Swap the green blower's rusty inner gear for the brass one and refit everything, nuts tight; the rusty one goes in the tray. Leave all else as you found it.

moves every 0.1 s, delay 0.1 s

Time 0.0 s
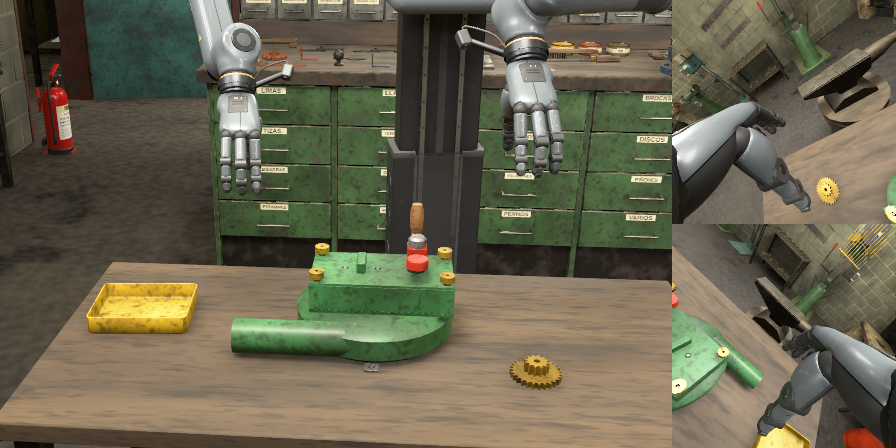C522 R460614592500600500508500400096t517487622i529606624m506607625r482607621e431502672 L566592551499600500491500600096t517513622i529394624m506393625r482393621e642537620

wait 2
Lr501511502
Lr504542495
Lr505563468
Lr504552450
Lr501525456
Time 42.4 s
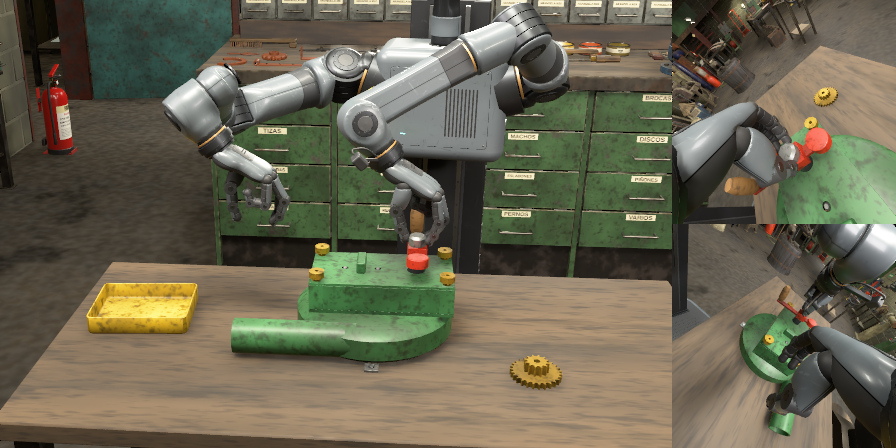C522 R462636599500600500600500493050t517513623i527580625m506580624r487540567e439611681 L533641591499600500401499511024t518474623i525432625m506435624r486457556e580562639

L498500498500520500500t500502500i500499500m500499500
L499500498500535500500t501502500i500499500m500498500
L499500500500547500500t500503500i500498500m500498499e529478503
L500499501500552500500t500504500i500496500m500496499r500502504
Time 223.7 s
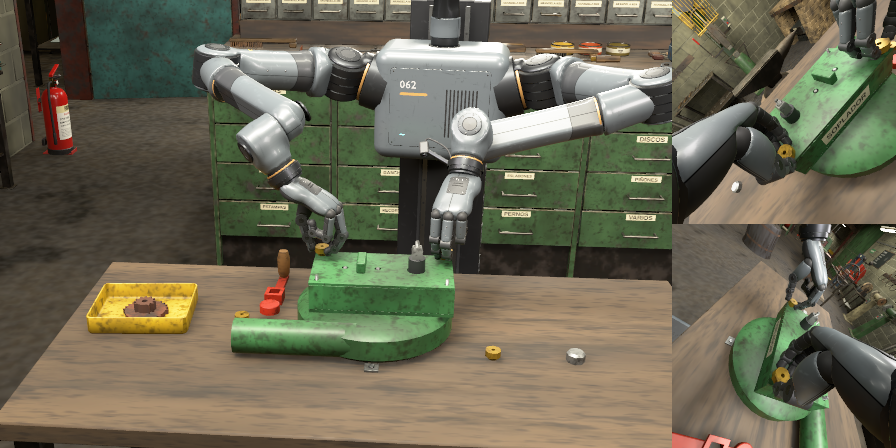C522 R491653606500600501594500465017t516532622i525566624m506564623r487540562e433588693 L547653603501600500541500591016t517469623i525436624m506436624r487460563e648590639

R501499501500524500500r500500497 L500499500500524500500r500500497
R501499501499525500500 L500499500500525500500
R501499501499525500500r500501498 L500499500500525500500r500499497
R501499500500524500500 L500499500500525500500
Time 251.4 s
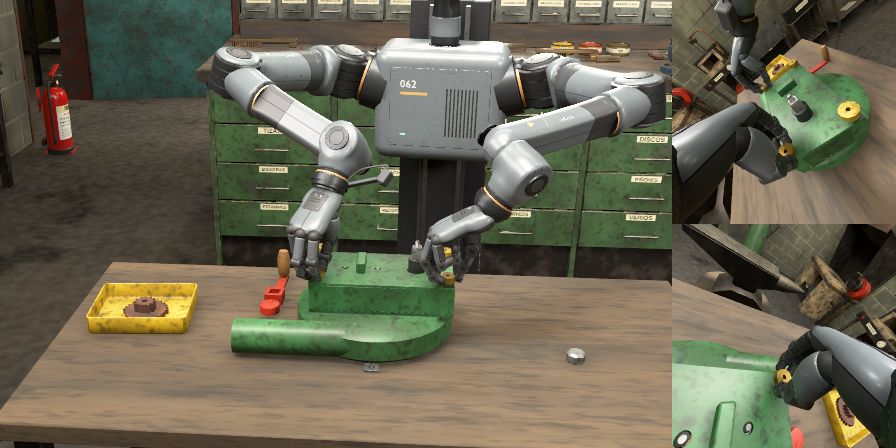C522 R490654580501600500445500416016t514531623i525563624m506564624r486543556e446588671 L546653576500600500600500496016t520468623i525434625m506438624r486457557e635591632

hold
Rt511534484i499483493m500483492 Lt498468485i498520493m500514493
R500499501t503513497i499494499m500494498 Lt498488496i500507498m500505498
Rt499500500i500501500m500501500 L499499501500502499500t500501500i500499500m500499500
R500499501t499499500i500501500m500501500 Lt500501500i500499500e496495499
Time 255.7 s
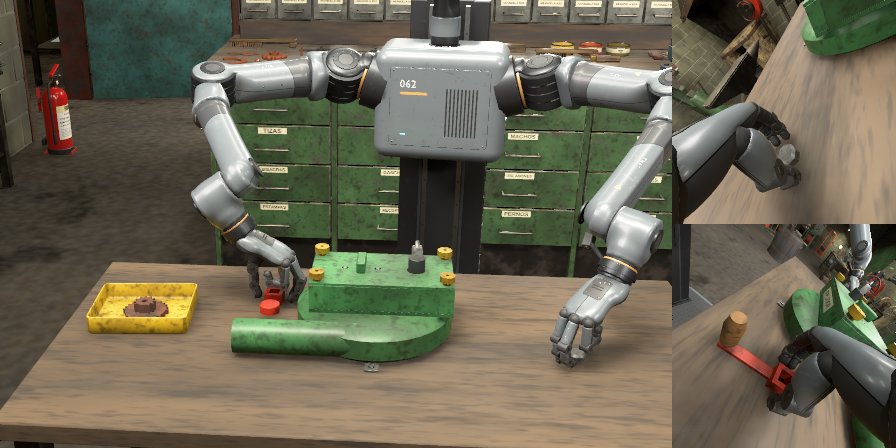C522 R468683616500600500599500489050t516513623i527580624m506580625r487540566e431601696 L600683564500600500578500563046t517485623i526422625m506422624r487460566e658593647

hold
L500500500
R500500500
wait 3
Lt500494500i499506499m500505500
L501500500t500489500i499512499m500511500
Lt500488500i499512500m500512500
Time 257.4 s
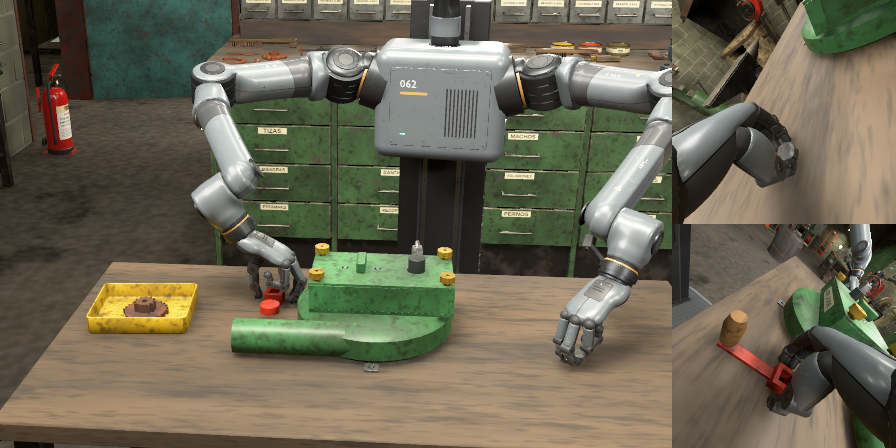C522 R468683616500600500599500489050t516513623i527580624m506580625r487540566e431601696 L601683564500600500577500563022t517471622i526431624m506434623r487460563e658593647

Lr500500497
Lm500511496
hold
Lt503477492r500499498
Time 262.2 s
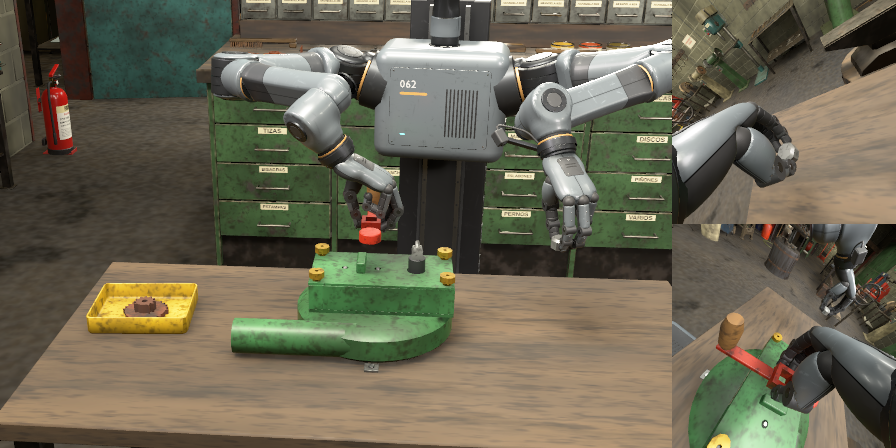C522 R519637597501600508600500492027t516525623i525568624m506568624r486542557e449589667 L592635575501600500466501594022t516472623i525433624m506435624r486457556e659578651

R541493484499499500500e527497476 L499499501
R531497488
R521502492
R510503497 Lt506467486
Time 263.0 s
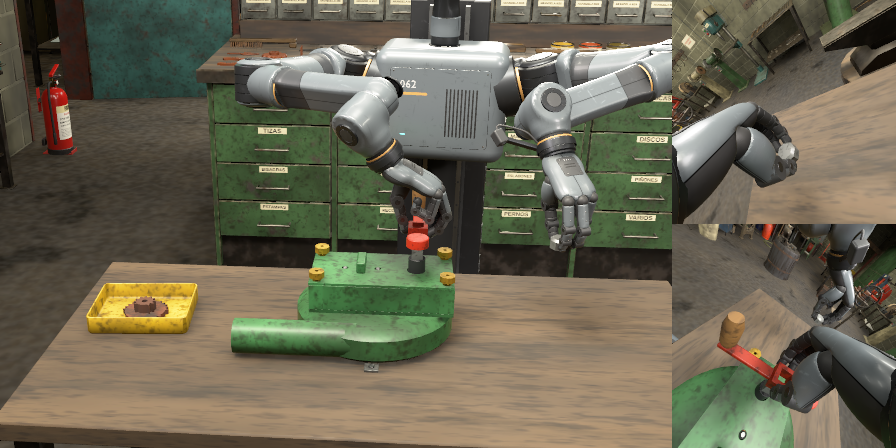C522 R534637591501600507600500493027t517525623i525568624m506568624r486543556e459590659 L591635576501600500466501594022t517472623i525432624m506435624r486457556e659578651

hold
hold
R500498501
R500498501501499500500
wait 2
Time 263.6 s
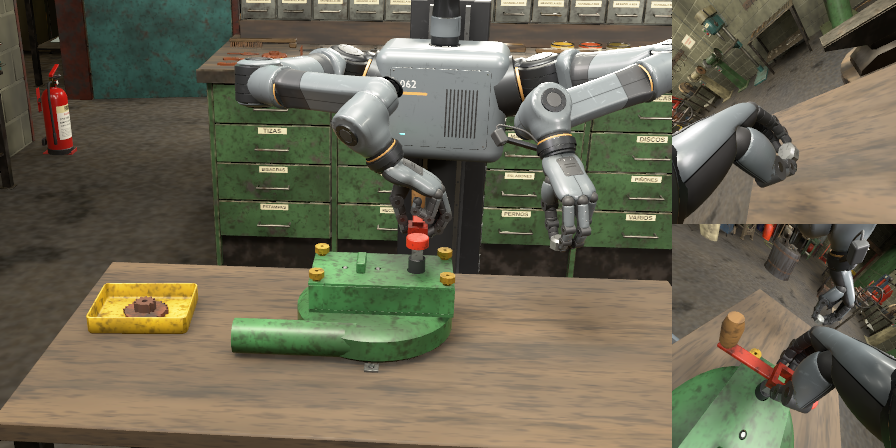C522 R534637591501600508600500494027t517525623i525568624m506568624r486543556e459590659 L591635576501600500466501594022t517472623i525432624m506435624r486457556e659578651

hold
R500500502500500499500
R500503502500499499500
R499504501500499499500
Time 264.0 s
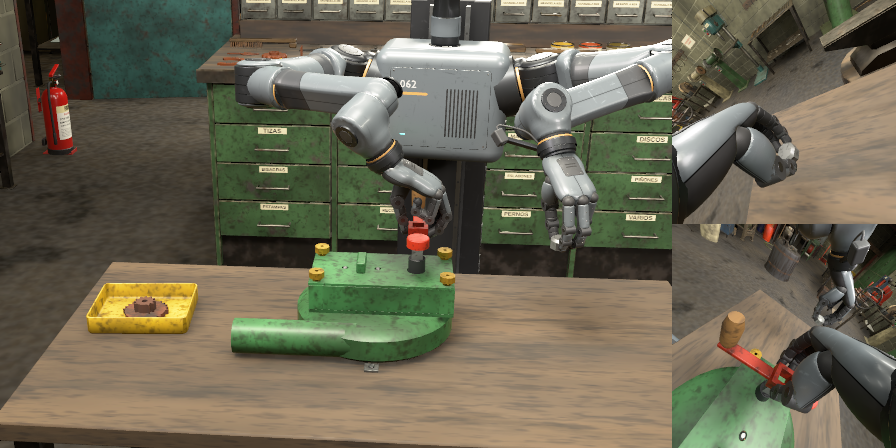C522 R534638591502600508600499495027t517525623i525568624m506568624r486543556e459591659 L591635576501600500466501594022t517472623i525432624m506435624r486457556e659578651

R500504500
R500504501
R500504501
R500503501
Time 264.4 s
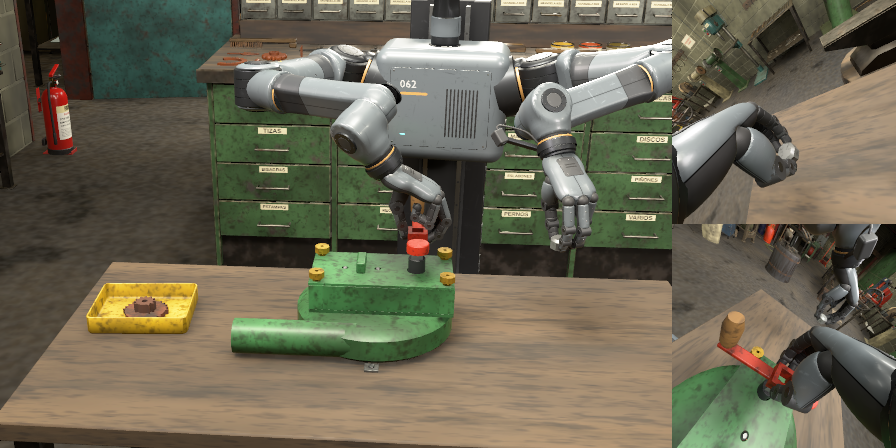C522 R534641591502600508600498495027t517525623i525568624m506568624r486543556e459592659 L591635576501600500466501594022t517472623i525432624m506435624r486457556e659578651

R500503501
R500504501
R500504500
R500504500t509553468i498470487m500472486
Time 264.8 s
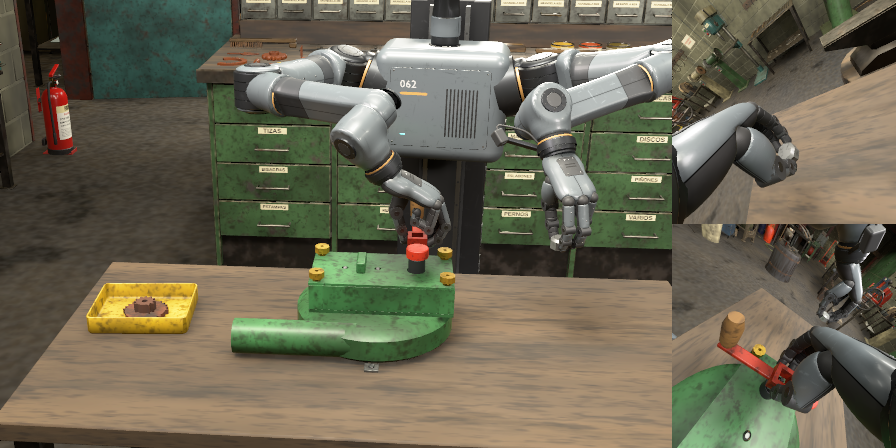C522 R534643591502600508600498495027t517525623i525568624m506568624r486543556e459593659 L591635576501600500466501594022t517472623i525432624m506435624r486457556e659578651

R500504501
R500504501
R500504501
R500504501
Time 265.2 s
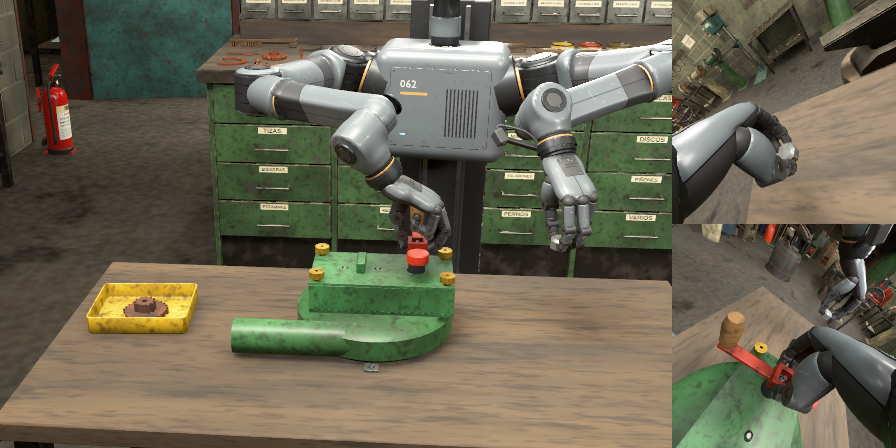C522 R534645591502600508600498495027t517525623i525568624m506568624r486543556e459594659 L591635576501600500466501594022t517472623i525432624m506435624r486457556e659578651

R500504501
R500504501
R500503501
R500501501e501497499
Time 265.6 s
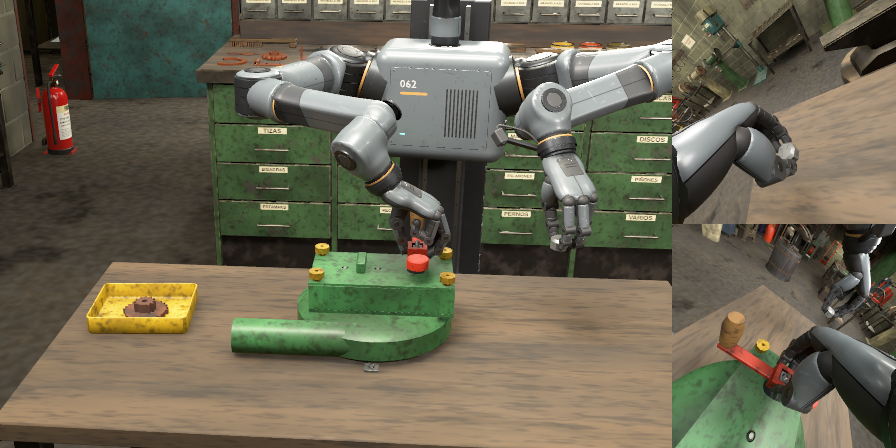C522 R534648591502600508600498495027t517525623i525568624m506568624r486543556e459595659 L591635575501600500466501594022t517472623i525432624m506435624r486457556e659578651

hold
hold
R500500501t506544480i498477492m500478491
Rt502516496i499492498m500492498
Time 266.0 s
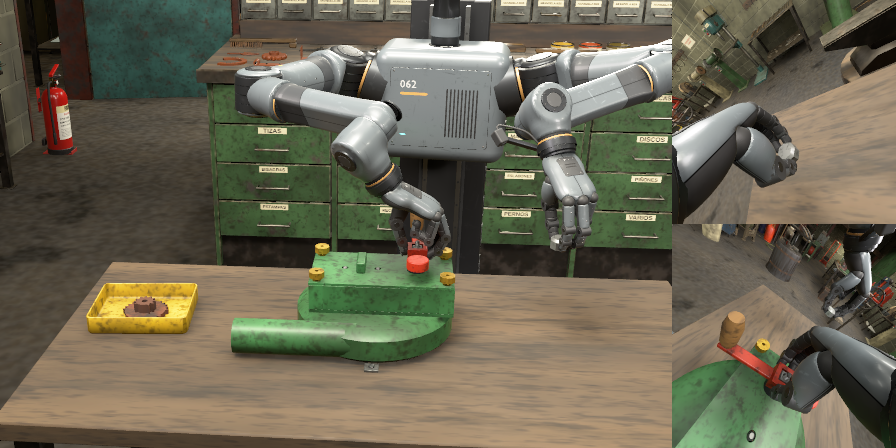C522 R534648591502600507600498495027t517525623i525568624m506568624r486543556e459594659 L591635576501600500466501594022t517472623i525432624m506435624r486457556e659578651

Rt500499500i500501500m500501500
Rt500499500i500501500
Rt500499500i500502500m500501500
R499498500t500499500i500502500m500502500
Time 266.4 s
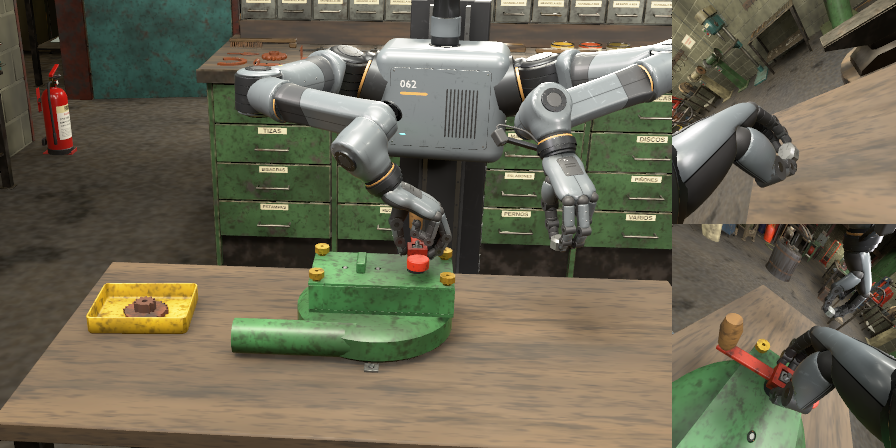C522 R534648591502600508600498495032t516522623i526570625m506570625r486543556e459594659 L591635576501600500466501594022t517472623i525432624m506435624r486457556e659578651

R499490500t501495500i500505500m500505500r500499502
R499481501t501489500i501510500m500512500r500499505 L498499500
R494474502499502500500t500491500i501509500r500499506 L490498503500495500500
R486470503499506500500t500496500i500505500m500505500r500499505 L479497506500488501500e482495484
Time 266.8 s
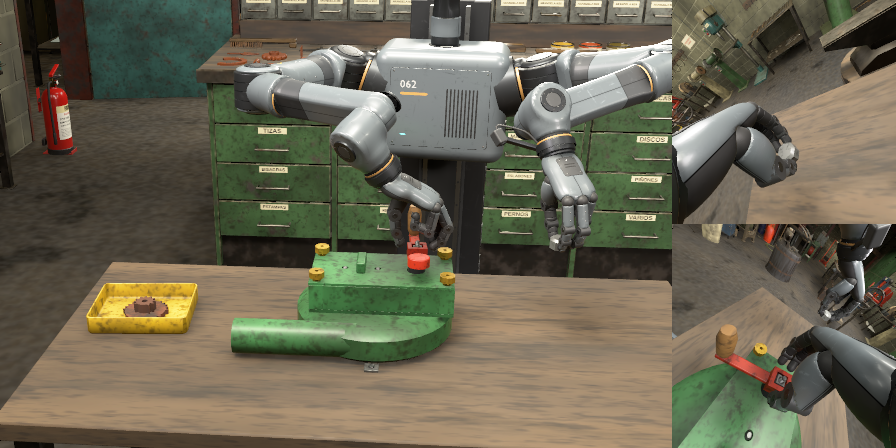C522 R533641592502600507600498494050t517513623i526579625m506580625r487542560e458592660 L590635576501600500464500593022t517472623i525432624m506435624r486457556e657578650

R469477507499513500500i500501500r500499505 L468495509500482500500
R455487511499518500500m500498500r500499504e466486534 L459494511500477500500
R448492513499521500500r500499503e465486541 L453494513500474500500
R447493513499521501500e469488543 L452494513500473500500
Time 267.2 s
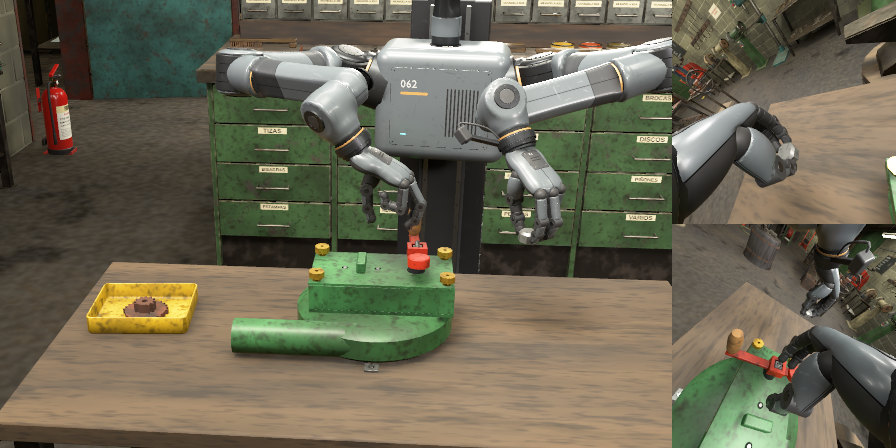C522 R516633595503600505595499470051t517513623i527580625m506580625r487541566e444585673 L573633580500600500435500576022t517472623i525432624m506435624r486457556e641577637

R448494513499521501500r500500501e474489544 L453493513500473500500e439487479
R450494513499521501500 L454493513500473500500e434476489
R450494513499521501500 L454493513500473500500e433473498
R449494513500521501500 L453494513500473500500e431477505
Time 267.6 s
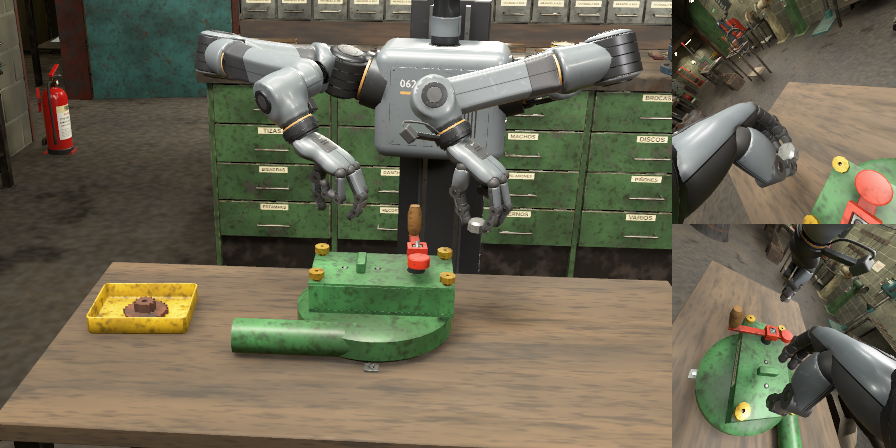C522 R493631600503600502581499441051t517513623i527580625m506580625r487540566e434581693 L553631586500600500410500544022t517472623i525432624m506435624r486457556e613569631

R448493512500522501500 L453496513500474500500e431482511
R448494512499521501500 L457500512500476500500e435489515
R450494512499520501500 L470510509499483500500e452497513
R454494511500520502500 L484519505499490500500e471503508
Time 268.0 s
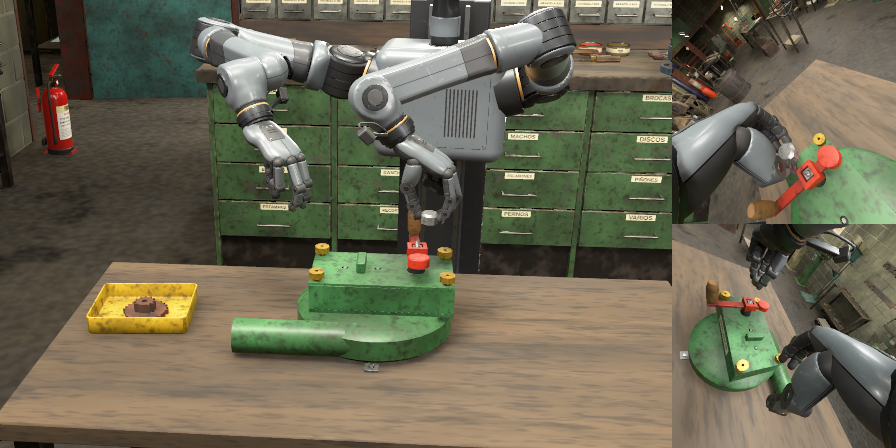C522 R470628605502600500558499418051t517513623i527580625m506580625r487540567e430578710 L535632590501600499401501511022t517472623i525432624m506435624r486457556e586564636

R462494509500517502500 L494519501500496501500e485503504
R472496506500512501500 L500514499e494500502
R485498504500507501500 L501507500
hold
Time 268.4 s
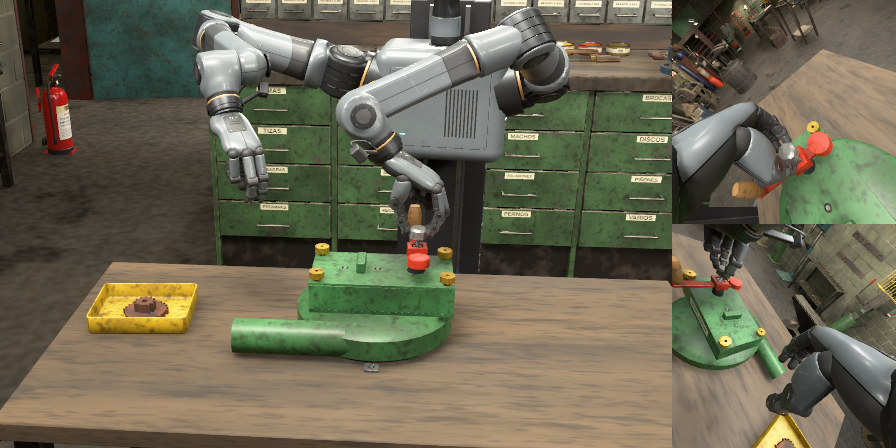C522 R457626608500600500541500409051t517513623i527580625m506580625r487540567e430576717 L533638591500600499400500508022t517472623i525432624m506435624r486457556e582565637

hold
R500500500 Lt505468487i498522492
L500500500
L500501500
L500503500501500500500e495499502
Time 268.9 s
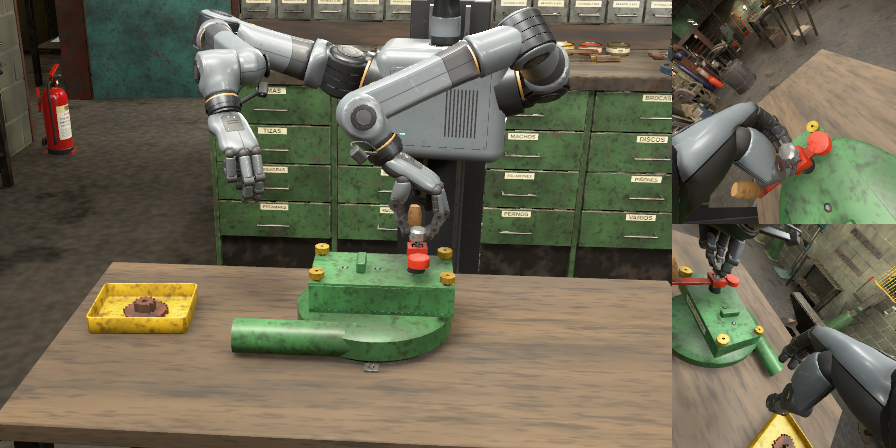C522 R457626608500600500541500409051t517513623i527580625m506580625r487540567e430576718 L533638591500600499400500508022t517472623i525433624m506435624r486457556e582565637

L500505499e493498504
L499505500e494498503
hold
hold
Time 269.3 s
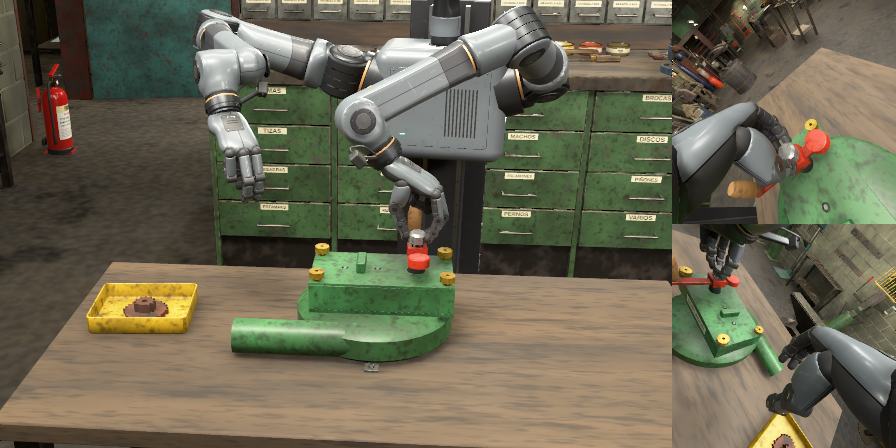C522 R457626608500600500541500409051t517513623i527580625m506580625r487540567e430576718 L533640591500600500400500508022t517472623i525433624m506435624r486457556e580564639

hold
L500502500
hold
L500502499
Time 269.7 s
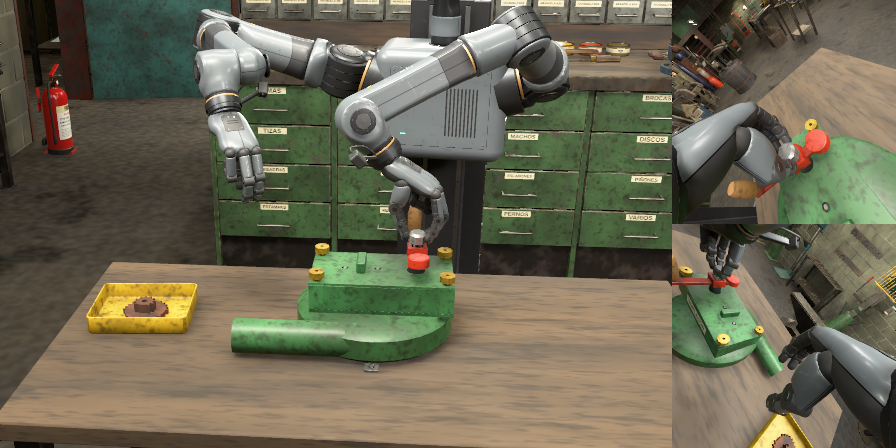C522 R457626608500600500541500409051t517513623i527580625m506580625r487540567e430576718 L533640591500600500400500508022t517472623i525433624m506435624r486457556e580564638

L501502498e495498503
L501502499e494496505
L501502500e496496504
L502502501
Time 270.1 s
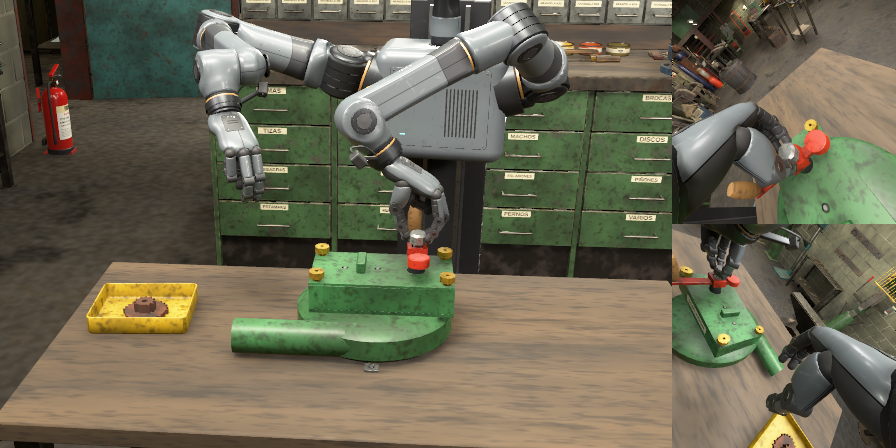C522 R457626608500600500541500409051t517513623i527580625m506580625r487540567e430576718 L533640590500600500400500508022t517472623i525433624m506435624r486457556e578562640

L502502502
hold
L500502502
L499502502
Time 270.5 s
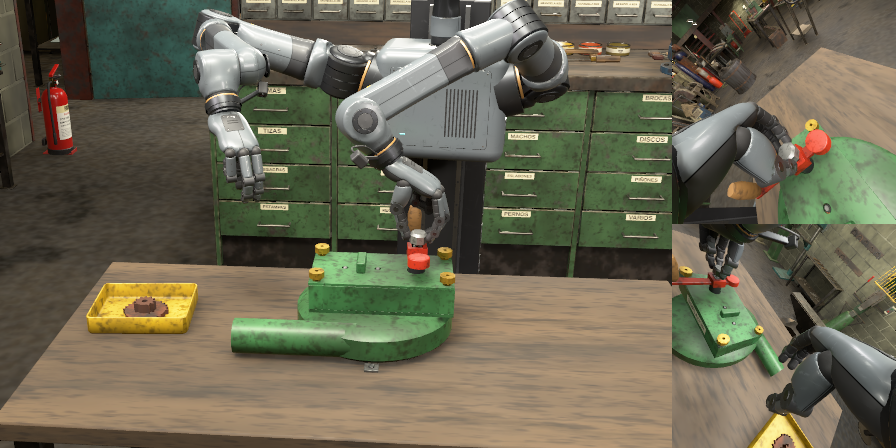C522 R457626608500600500541500409051t517513623i527580625m506580625r487540567e430576718 L533640591500600500400500508022t517472623i525433624m506435624r486457556e578562640

L498502501
L498500499
hold
L498499498
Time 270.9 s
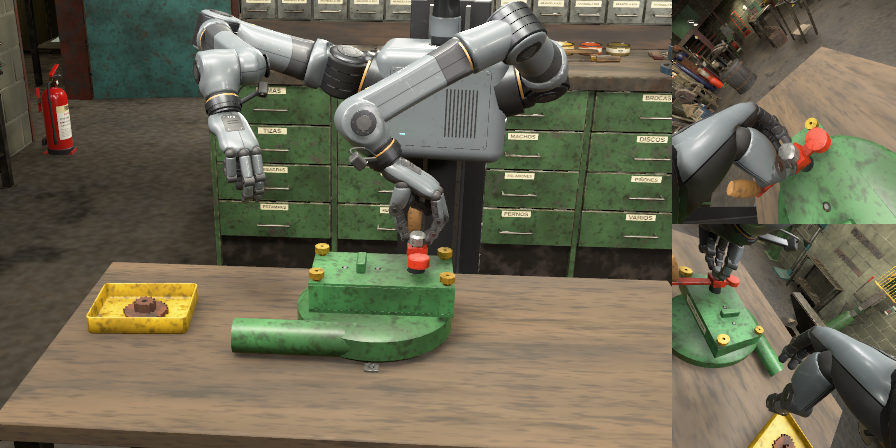C522 R457626608500600500541500409051t517513623i527580625m506580625r487540567e430576718 L533640591500600501400500508022t517472623i525433624m506435624r486457556e578562640

L499499497
L500499497
hold
L500499498
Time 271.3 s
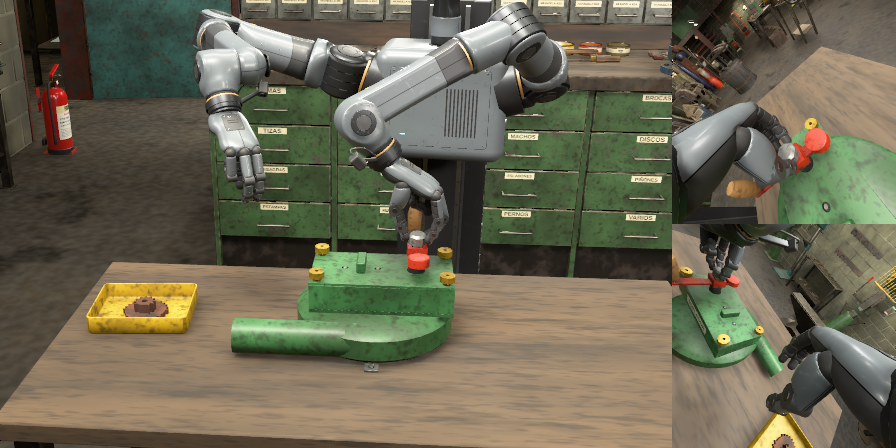C522 R457626608500600500541500409051t517513623i527580625m506580625r487540567e430576718 L533640591500600501400500508022t517472623i525433624m506435624r486457556e578563640

L500499499
hold
L500499499
hold
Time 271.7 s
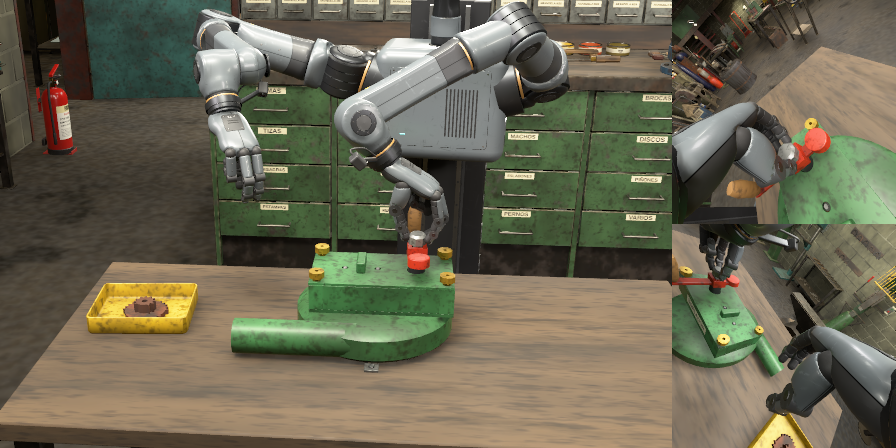C522 R457626608500600500541500409051t517513623i527580625m506580625r487540567e430576718 L533640591500600501400500508022t517472623i525433624m506435624r486457556e578563640

hold
L500500499
L500500499499502500500
L500500499499504500500
L500500499500507500500
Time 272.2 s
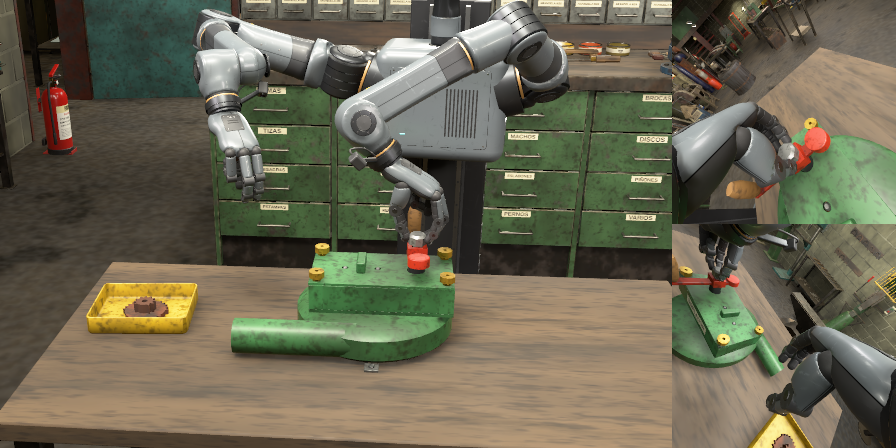C522 R457626608500600500541500409051t517513623i527580625m506580625r487540567e430576718 L533641591500600500401500511022t517472623i525433624m506435624r486457556e578562640

L500501499500512500500
L500501499500518500500
L500500498500532500500e517482504
L500500498500546500500
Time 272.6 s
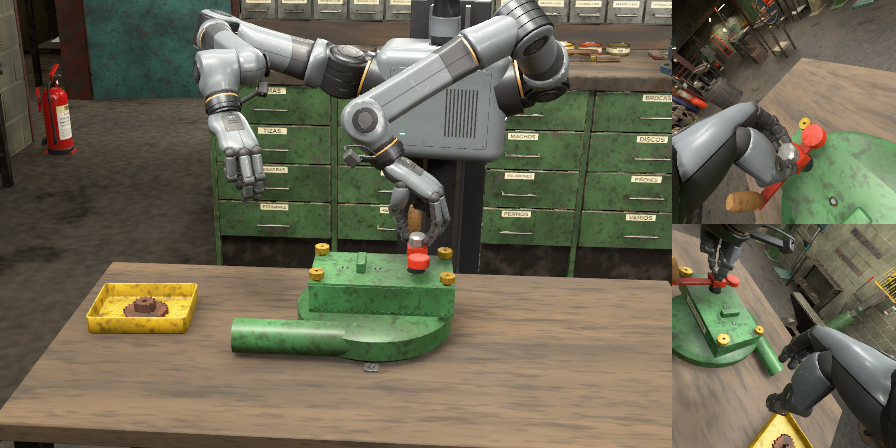C522 R457626608500600500541500409051t517513623i527580625m506580625r487540567e430576718 L533641591501600500408501540022t516472623i525433624m506435624r486457556e583557641

L500500499500552501500
L500500499500554501500e542481503
L500500499500554501500
L499500499500554501500m500513495e547493500
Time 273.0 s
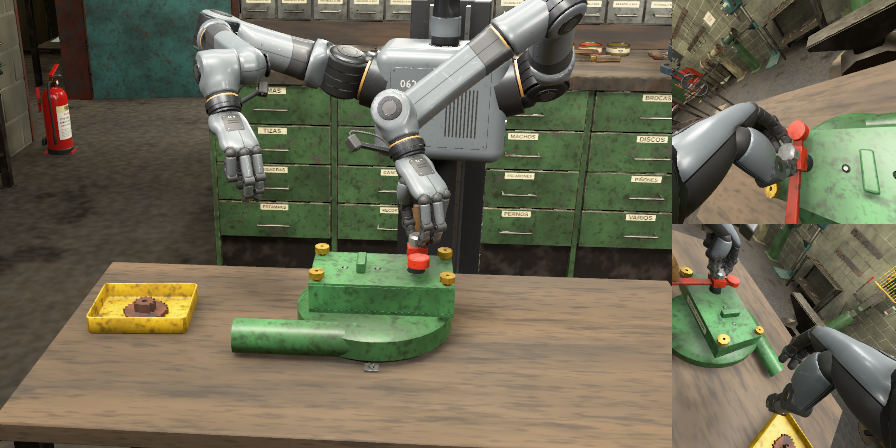C522 R457626608500600500541500409051t517513623i527580625m506580625r487540567e430577717 L533641591501600499464501593022t517473623i525433624m506436624r486457556e600550642

L499500500500553500500
L499500500500553500500e547505499
R499501500 L500500500501553501500e541507501
L500500501501551501500
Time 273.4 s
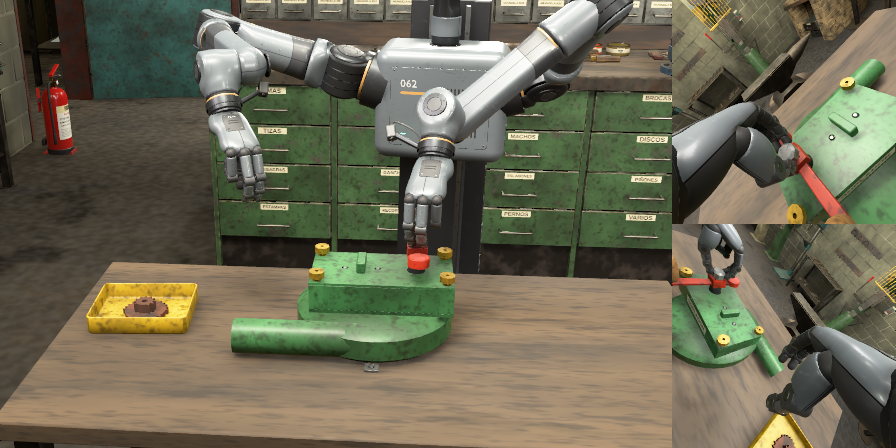C522 R457626608500600500541500409051t517513623i527580625m506580625r487540567e430576718 L533641590501600499542500591022t517473623i525433624m506436624r486457556e619551643

L500500501501542500500e511497505
L500500501501533500500
L499500501500528500500e506507497
R501499500 L500500501500527500500e520528486
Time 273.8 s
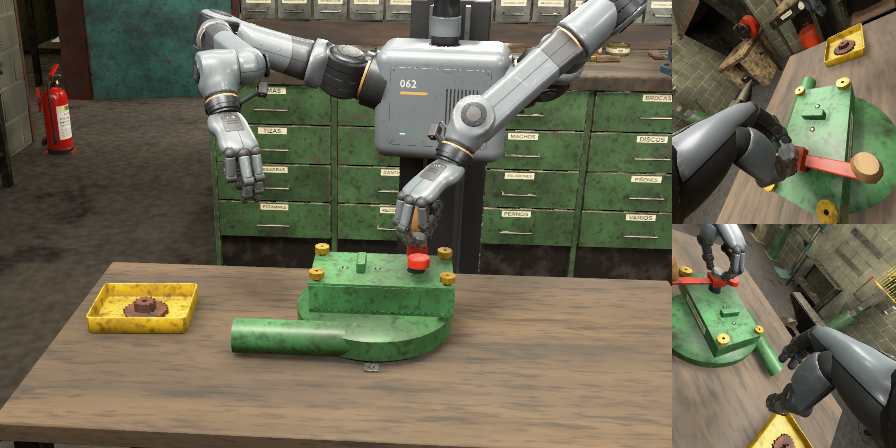C522 R456627608500600500541500409051t517513623i527580625m506580625r487540567e430576718 L533641590501600500583500556022t517473623i525434624m506436624r486457556e624551643

L500500501500530500500e526545480
L500500501500532500500e522553479
L500500501500534499500e513556480
R499500501 L500500501500541499500e499556480
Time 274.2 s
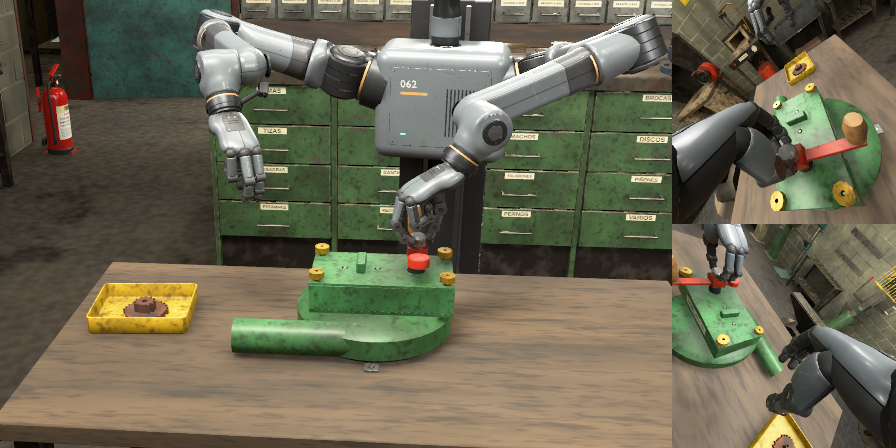C522 R457626608500600500541500409051t517513623i527580625m506580625r487540567e430576718 L533641590501600499599499512022t517473623i525433624m506436624r486457556e633573635

L501500500500549500500
L501500500501553500500
L501500500500554500500e453521486
L501500500499553500500
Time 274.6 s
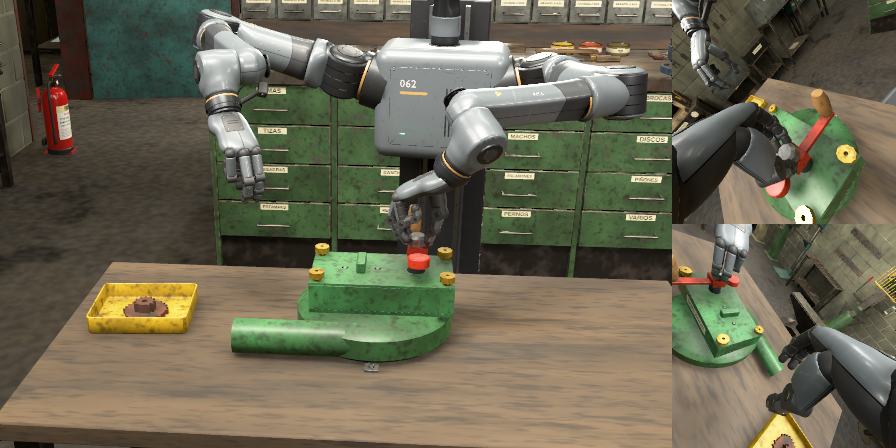C522 R457626608500600500541500409051t517513623i527580625m506580625r487540567e430576718 L533641590499600500580501440022t517473623i525433624m506436624r486457556e620589627

L501500500499551499500
L502500500500533499500
hold
L502500500499502499500
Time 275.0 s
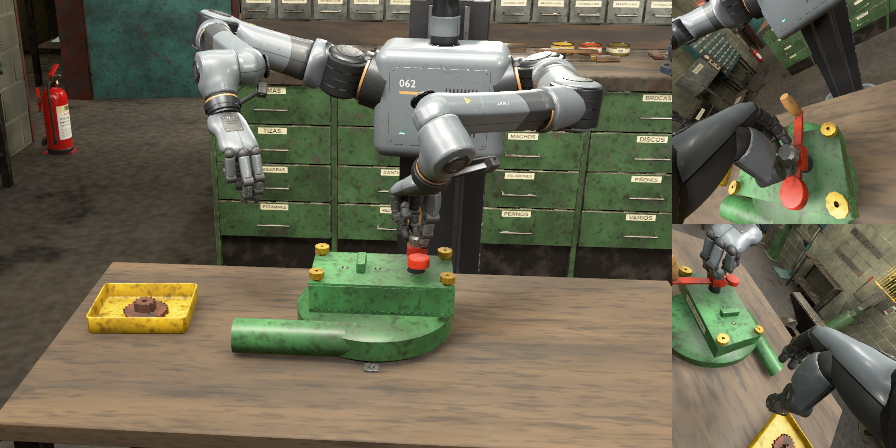C522 R457627608500600500541500409051t517513623i527580625m506580625r487540567e430576718 L533641590499600501542501409022t517473623i525433624m506436624r486457556e604592626

hold
L501499500500500500500
hold
hold
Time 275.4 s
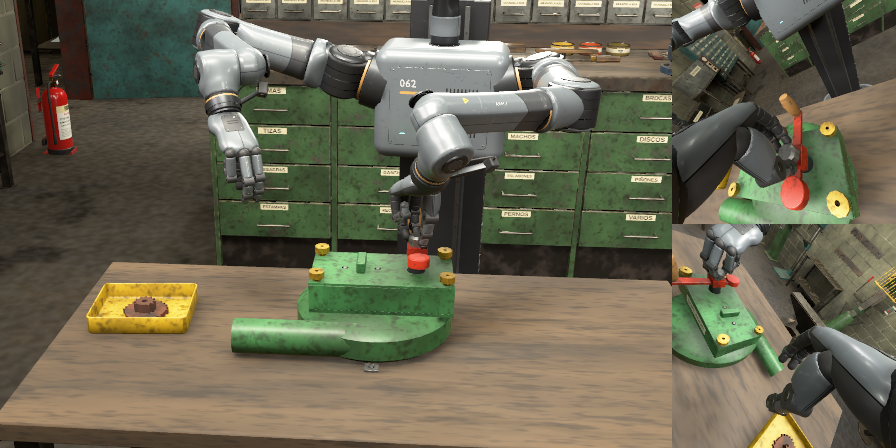C522 R457627608500600500541500409051t517513623i527580625m506580625r487540567e430576717 L533641590499600501541501409022t517473623i525433624m506436624r486457556e604592626

hold
L500499501500500500500
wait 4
L501500500499497499500t502482495i499511497m500506498
L502500500499493499500t500499500i500501500m500501500
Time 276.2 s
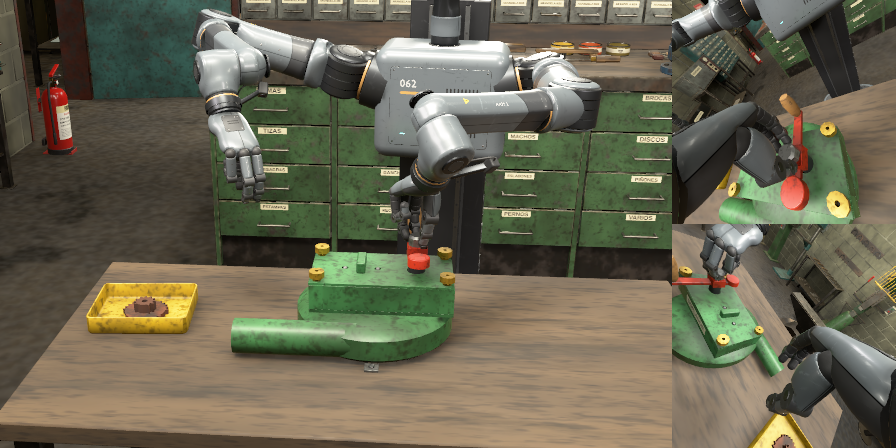C522 R457626608500600500541500409051t517513623i527580625m506580625r487540567e430576717 L533641590500600501543501409022t517473623i525433624m506436624r486457556e604592626

L502499500500487500500t500501500i500499500m500499500
L502500499500480500500t501501500i500498500m500499500
L502500499500466500500t501501500i500498500m500498500e539494503
L502500500500454500500t501502500i500498500m500498500
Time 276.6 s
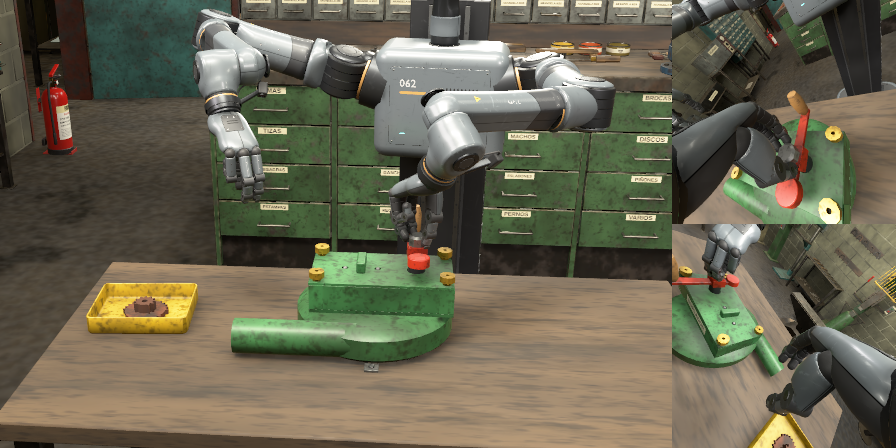C522 R457627608500600500541500409051t517513623i527580625m506580625r487540567e430576718 L533641590501600500569500428028t517476624i526431625m506433625r486457556e615591626

L501499501500448500500t500505500i501494500m500494500r500501504
L501499501500448501500t500504500i501494500m500493500r500503506e545479515
L500500501500451501500m500495500r500502507
L499500501499454501500i500501500m500499500r500501506e518458517
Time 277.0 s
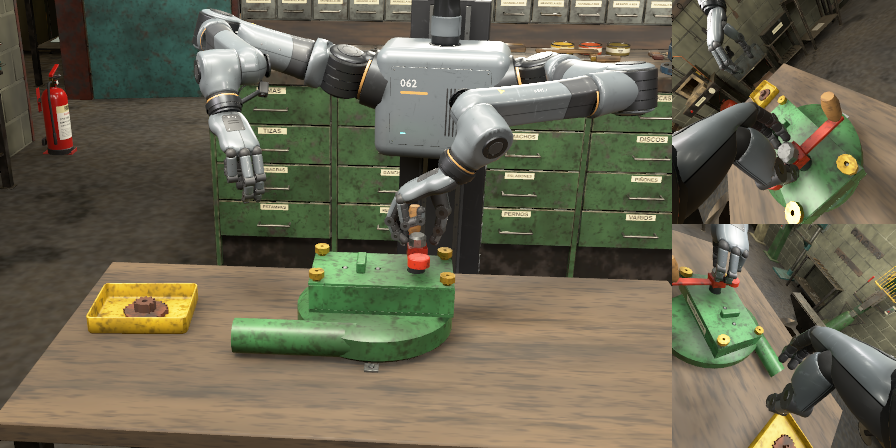C522 R457626608500600500541500409051t517513623i527580625m506580625r487540567e430576717 L534641590501600500600499495038t517480624i526424625m506426625r487460562e633582632

L498500501499458501500r500500504e503446518
L500498501500463501500r500500503
L500499501500466501500
L500500501500465501500t500499500
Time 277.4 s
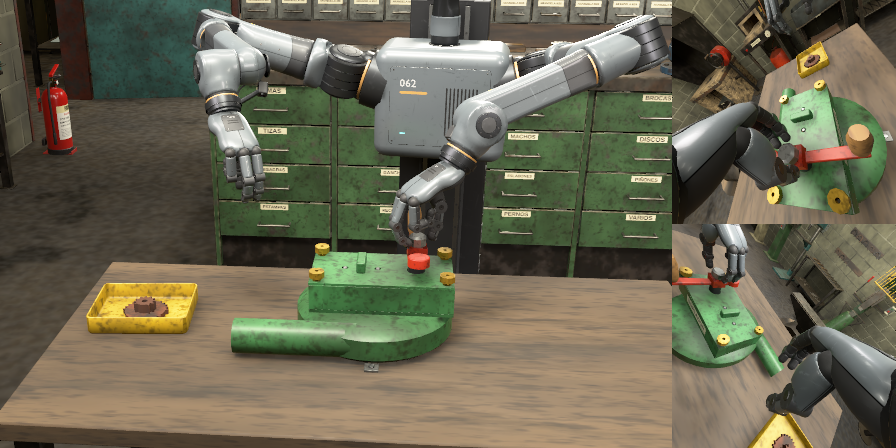C522 R457626608500600500541500409051t517513623i527580625m506580625r487540567e430576717 L534641590501600500586499550037t517480624i526427625m506427625r487460566e633565638

L500500501500463501500e492491502
L500500500500460500500
L498500500500455500500
L498499500499450500500e468494493
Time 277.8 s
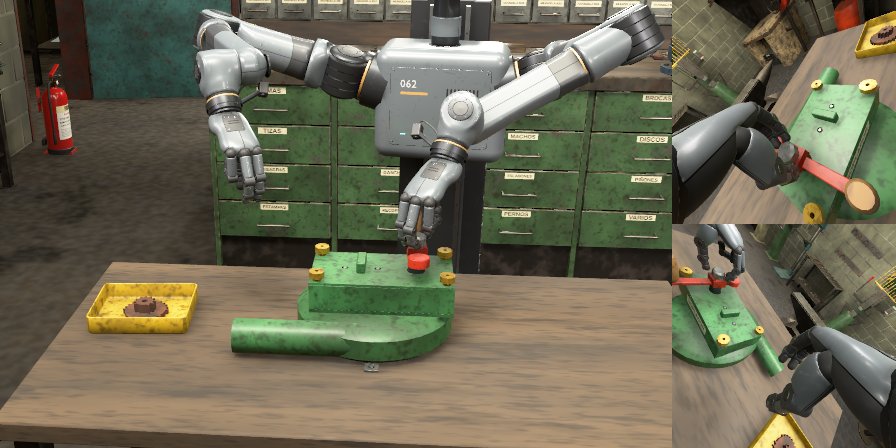C522 R457626608500600500541500409051t517513623i527580625m506580625r487540567e430576717 L534641591500600500542500591036t517479624i526427625m506427625r487460566e627563637

L499499499499448500500
L498499500500448500500e453494495
L499500500500448500500
L499500500500448499500e451503498
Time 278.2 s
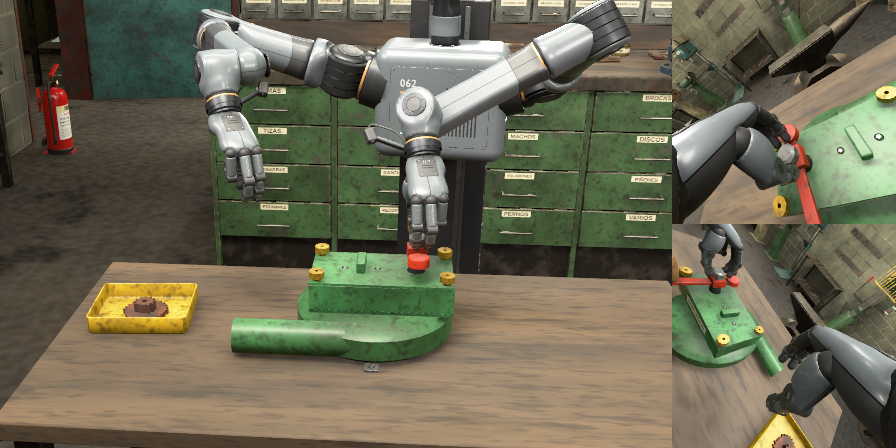C522 R457626608500600500541500409051t517513623i527580625m506580625r487540567e430576717 L533641590500600499466501594036t517479624i526427625m506427625r487460566e609560635

L499501501501448499500
L499500501501450500500
L499501501501467500500
hold
